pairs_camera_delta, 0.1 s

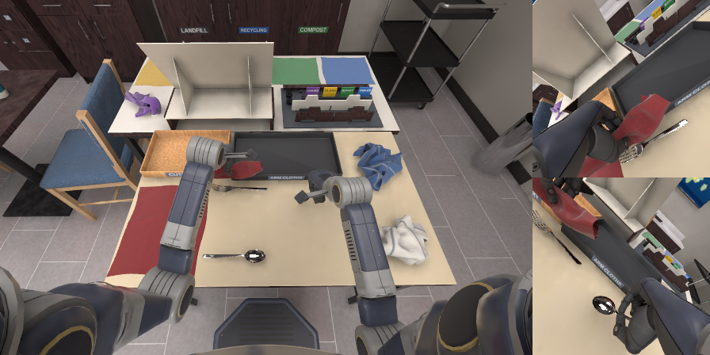R 151 56 736, 0 55 83, -18 -82 55, 0, tips 18 38 107, 19 51 108, 7 45 64, -10 42 57, -22 41 52. L -118 -22 741, 0 60 80, 1 80 -60, 3, tips 16 -39 123, 21 -57 125, 4 -55 124, -13 -53 122, -27 -55 110. Base. Head 0 56. Camera 707, 0 -56 -83

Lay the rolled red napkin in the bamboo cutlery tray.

R: position x=+0 y=+0 z=+0 thumb thumb_x=+1 thumb_y=+5 thumb_z=-2 index index_x=+1 index_y=-2 index_z=-1 middle middle_x=+0 middle_y=+0 middle_z=+0 ring ring_x=+0 ring_y=+0 ring_z=+0 little little_x=+0 little_y=+0 little_z=+0 | L: position x=+0 y=+0 z=+0 grip=-3 thumb thumb_x=+0 thumb_y=-12 thumb_z=-5 index index_x=-1 index_y=+9 index_z=-3 middle middle_x=+0 middle_y=+3 middle_z=-1 ring ring_x=+0 ring_y=+1 ring_z=-1 little little_x=+0 little_y=+1 little_z=+0 | base forward=+0 left=+4 turn_left=+0.0
